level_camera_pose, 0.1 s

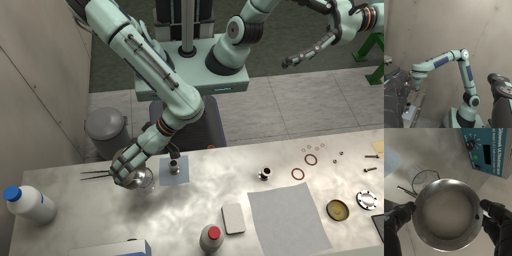R -166 803 345, -59 75 -30, -42 -61 -67, 124, tips 0 -75 177, 15 74 178, -15 69 178. L 249 463 576, -99 7 -8, -11 -42 90, 152, tips 0 92 177, 15 -91 178, -15 -91 178. Camera 1876, 2 86 51, 100 -2 0
R459701336441575470458439433124t500500500i500500500m500500500 L562616394401507492489458590152t500500500i500500500m500500500

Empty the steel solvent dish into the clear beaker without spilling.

R460701336433568472465437431109t500520502i500482502m500483501
